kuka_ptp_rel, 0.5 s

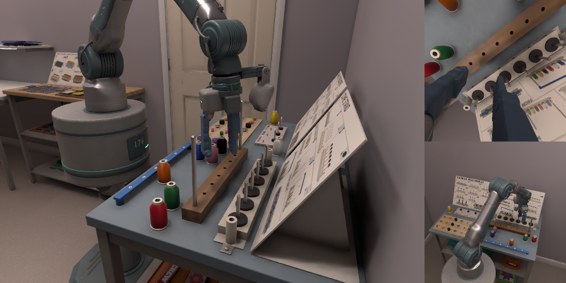R joints 27 38 92 6 46 27, 585 -258 146, 9 4 -100, 84 54 9, 50. Torso joints 236. Base. Camera 716 -834 395, -27 89 -37, 95 30 1

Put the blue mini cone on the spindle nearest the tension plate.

PTP_REL {A1 -7.64, A2 -9.61, A3 17.83, A4 -2.35, A5 -6.94, A6 1.28}
